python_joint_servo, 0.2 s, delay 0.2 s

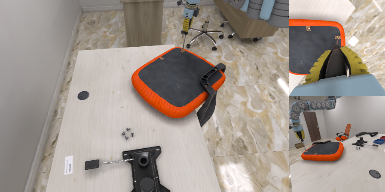R joints -18 26 16 0 6 -27 133, 793 -69 246, 1 1 -100, 54 -84 0, 18. Torso joints 428. Base. Camera -20 592 854, 57 -25 -78, -43 -90 -2
arm.servo_j([-0.315, 0.459, 0.279, 0.006, 0.111, -0.476, 2.320])
arm.gripper.move(0.018)
torso.move(0.428)
base.move(0.000, 0.000, 0.000)

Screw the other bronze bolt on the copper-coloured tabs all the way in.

arm.servo_j([-0.319, 0.471, 0.279, -0.012, 0.083, -0.462, 2.529])
arm.gripper.move(0.004)
